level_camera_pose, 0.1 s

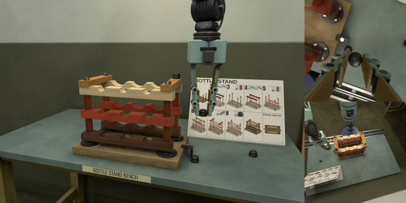R 185 214 811, 1 100 0, 100 -1 -5, 31. Base. Camera 412, 0 23 97, 100 0 0
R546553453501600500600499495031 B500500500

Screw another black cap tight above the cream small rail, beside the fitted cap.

R543548452500600500599500511021
